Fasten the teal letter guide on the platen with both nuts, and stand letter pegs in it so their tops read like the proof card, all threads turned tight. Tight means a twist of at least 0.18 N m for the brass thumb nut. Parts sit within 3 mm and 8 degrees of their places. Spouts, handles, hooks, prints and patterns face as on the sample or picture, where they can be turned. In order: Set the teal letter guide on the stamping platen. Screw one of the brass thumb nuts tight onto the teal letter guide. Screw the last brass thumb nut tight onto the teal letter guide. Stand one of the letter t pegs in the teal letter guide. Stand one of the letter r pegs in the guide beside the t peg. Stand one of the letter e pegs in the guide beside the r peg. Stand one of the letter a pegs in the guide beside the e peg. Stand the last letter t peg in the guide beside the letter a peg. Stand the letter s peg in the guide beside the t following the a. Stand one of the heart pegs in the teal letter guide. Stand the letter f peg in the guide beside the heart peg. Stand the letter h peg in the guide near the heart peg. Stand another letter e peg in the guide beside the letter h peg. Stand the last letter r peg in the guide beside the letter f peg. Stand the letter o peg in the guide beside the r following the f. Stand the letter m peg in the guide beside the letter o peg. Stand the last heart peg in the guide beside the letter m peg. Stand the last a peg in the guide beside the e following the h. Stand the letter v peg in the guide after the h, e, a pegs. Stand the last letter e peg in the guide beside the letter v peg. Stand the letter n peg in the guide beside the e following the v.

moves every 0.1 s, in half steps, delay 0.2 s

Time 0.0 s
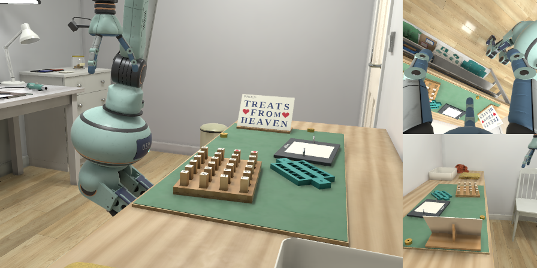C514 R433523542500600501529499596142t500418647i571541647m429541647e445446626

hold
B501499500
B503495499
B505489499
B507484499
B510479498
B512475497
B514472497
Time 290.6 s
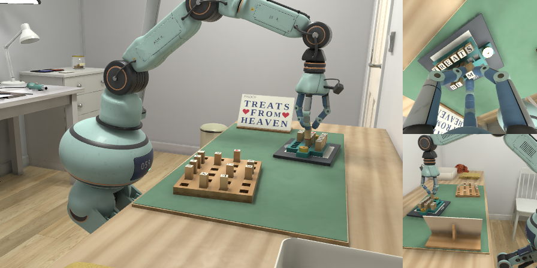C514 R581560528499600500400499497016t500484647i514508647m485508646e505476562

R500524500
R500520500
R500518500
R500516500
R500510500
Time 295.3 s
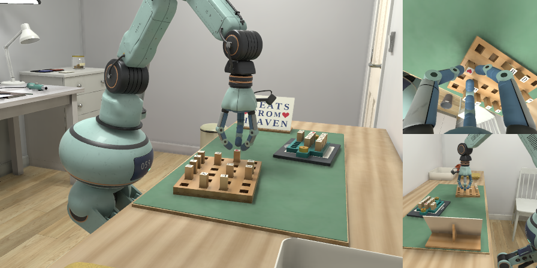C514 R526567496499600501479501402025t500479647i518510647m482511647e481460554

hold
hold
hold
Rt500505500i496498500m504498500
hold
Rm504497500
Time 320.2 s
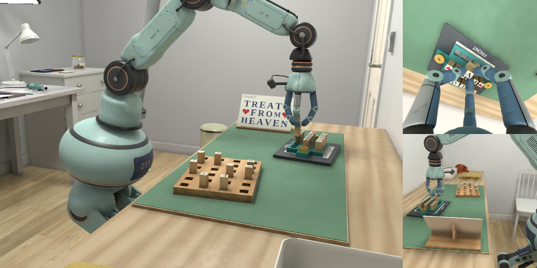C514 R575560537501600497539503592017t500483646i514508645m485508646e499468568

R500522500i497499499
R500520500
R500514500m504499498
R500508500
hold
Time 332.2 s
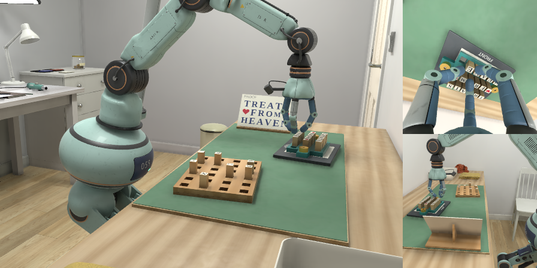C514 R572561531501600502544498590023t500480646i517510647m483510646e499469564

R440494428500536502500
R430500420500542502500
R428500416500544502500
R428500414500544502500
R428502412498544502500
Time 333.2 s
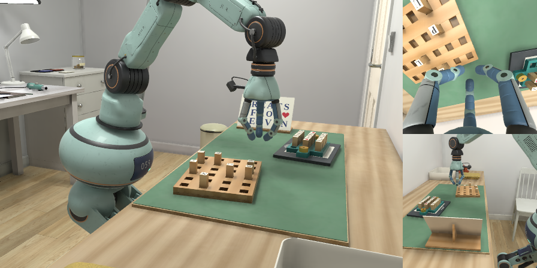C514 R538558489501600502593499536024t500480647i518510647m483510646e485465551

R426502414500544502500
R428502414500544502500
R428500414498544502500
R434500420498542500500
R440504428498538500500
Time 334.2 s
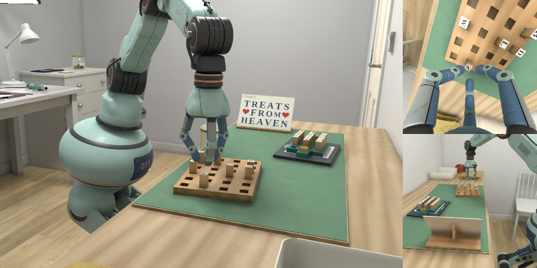C514 R505562450500600501595501467024t500480647i518510647m483510646e475476528

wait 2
R500500500
hold
R500502500
R500506500500502500500
R500514500
R500520500
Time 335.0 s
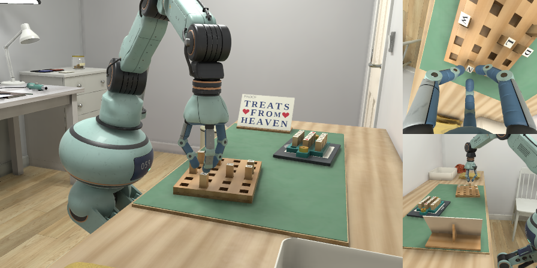C514 R505565450500600501594500467024t500480647i518510647m483510646e475477527

R502520500
R502516500
R500510500
hold
hold
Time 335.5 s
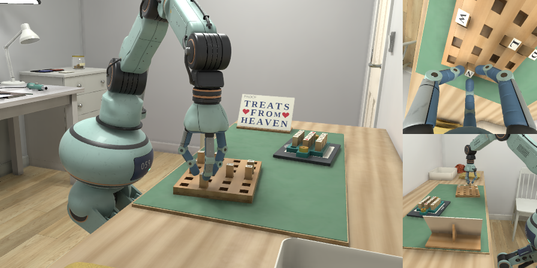C514 R505569450500600501594500466024t500480647i518510647m483510646e476478526

hold
Rt500502499i498499499m501500499
Rt500504498i495497498m504498498
Rt500501500i499499500m501500500
Rt500502499i497498499m503498499
hold
Rt500502499
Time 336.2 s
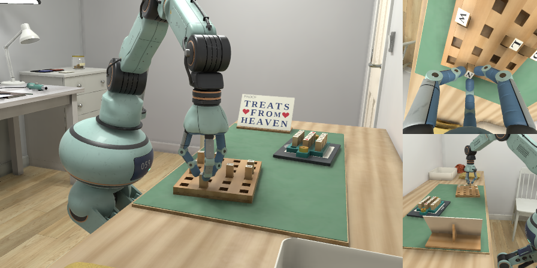C514 R505570450500600501594500466020t500482646i515509646m484509646e476479526

Ri498499499
hold
R500496500
R500486500
R500470500
R500450500
R502438500
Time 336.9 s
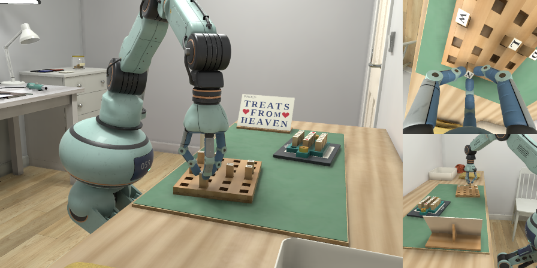C514 R505569450500600501594500466017t500483645i515508645m485508645e476478526

R504438504500498500500
R512446514500492500500
R524464530500484500500
R542482548500474500500
R556494564500464500500
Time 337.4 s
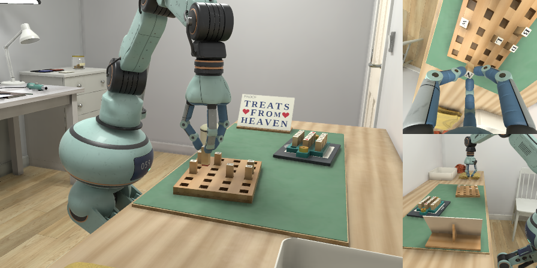C514 R506554451500600500595500468017t500483645i515508645m485508645e474473530

R566498576500458500500
R570500582502456500500
R570500582502456500500
R570500580500456500500
R570500580500456500500
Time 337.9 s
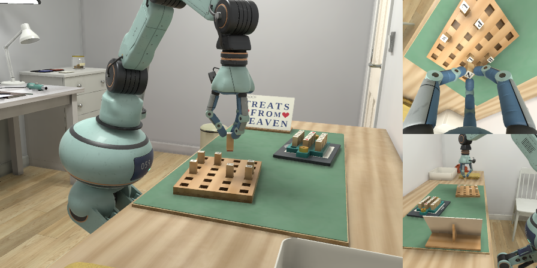C514 R521551469500600500600500502017t500483645i515508645m485508645e479467541

R570500582500456500500m502500499
R572498582500456500500
R570500582502456500500
R570500580502456500500
R570500580500456498500m502499500
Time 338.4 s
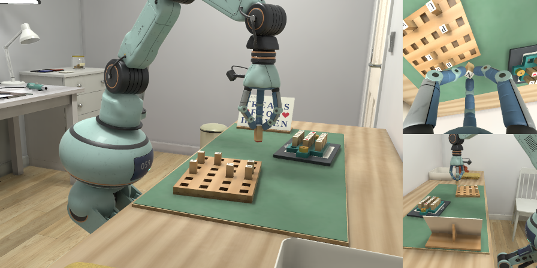C514 R541551492499600500590501543017t500483645i515508645m485508645e484463552

R572500582500456498500
R572500582502456500500
R566502578502458500500
R558502568500462498500
R546510552500472498500i498500499m502499499
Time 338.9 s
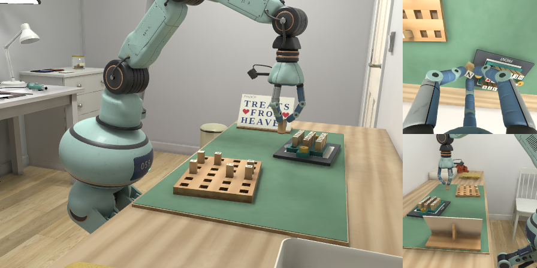C514 R560551515499600500564500577017t500483645i515508645m485508646e491464560

R532520534502482500500
R516526518502490500500
R506522508i498500500
R500512502
hold
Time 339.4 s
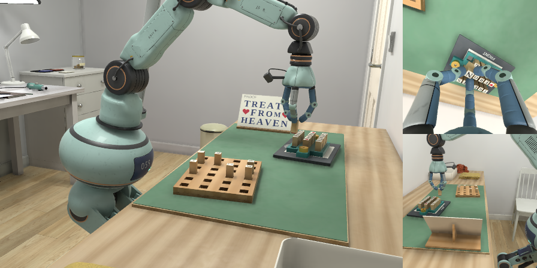C514 R571555527499600500544500590017t500483645i514508645m485508646e497468564

hold
hold
R500504500498494500500
R500508500498488502500
R502518500500490502500
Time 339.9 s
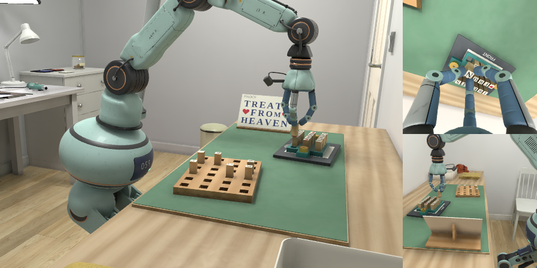C514 R571557527500600501544500590017t500483645i515508646m485508646e497468563

R502526500t500501500
R500530500i498499499
R498528500
R500524500m503500499
R500522500
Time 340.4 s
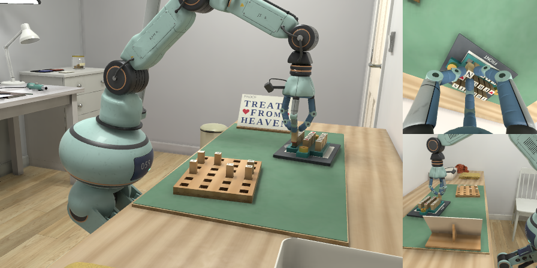C514 R571562527499600500539500592017t500483645i515508646m485508646e499470563

R500518500
R500516500m502499499
R500512500
R500508500
hold
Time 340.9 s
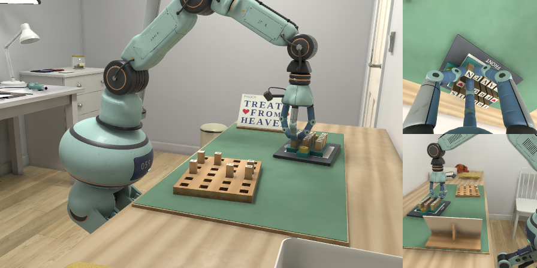C514 R571568527499600500539500592017t500484645i515508646m486508646e500471562

hold
hold
Ri499500500m501500500
Ri500500501m501500500
R500496500t500498500i501501500m499501500
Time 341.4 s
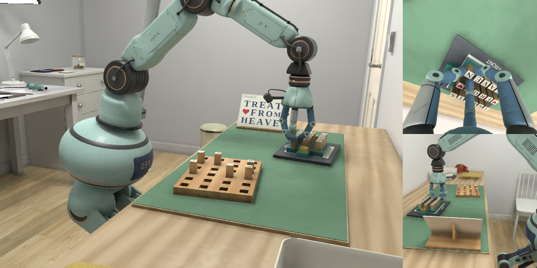C514 R571569527499600500539500592017t500484645i514508646m486508645e501472562

R500488500
R500472500
R500454500
R492442502i501501500m499500500
R482440508t500499501i502501501m498501501
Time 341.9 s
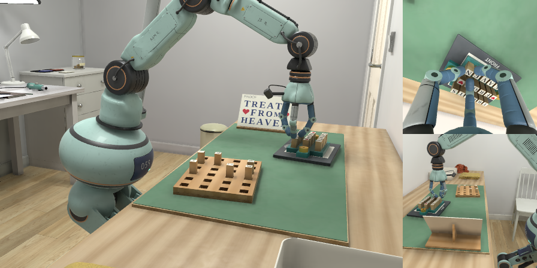C514 R571564527499600500539500592020t500482646i515509646m485509645e500471563

R468440516t500498501
R452440522
R440438528500498500500
R434434532
R436434530500500500500
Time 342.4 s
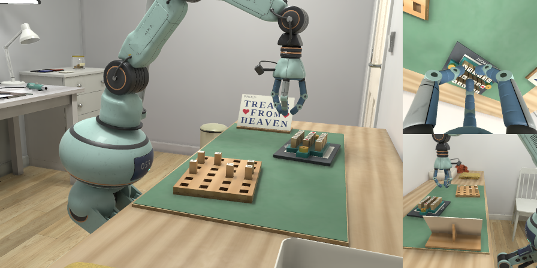C514 R562548531499600500538500592023t500480646i517510647m483510646e490461567

R442440526
R456456520
R472472514
R484484508
hold
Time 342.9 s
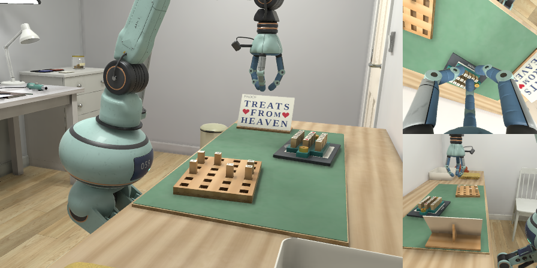C514 R547533538500600500538500592023t500480646i517510647m483510646e473450575

hold
hold
hold
hold
hold
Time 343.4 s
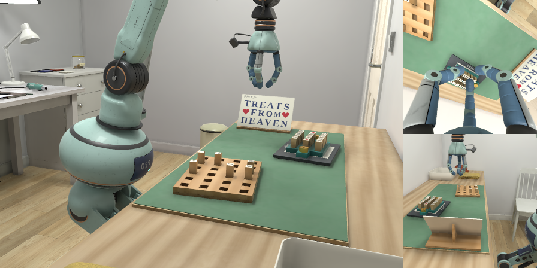C514 R546531539500600500538500592023t500480646i517510647m483510646e471449576

hold
hold
hold
hold
hold
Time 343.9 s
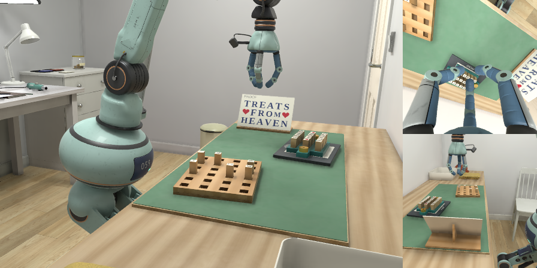C514 R546531539500600500538500592023t500480646i517510647m483510646e471449576

hold
hold
hold
hold
hold
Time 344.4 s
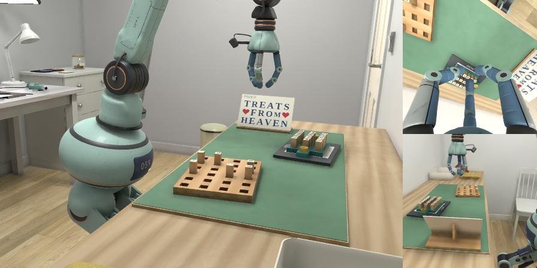C514 R546531539500600500538500592023t500480646i517510647m483510646e471449576

done
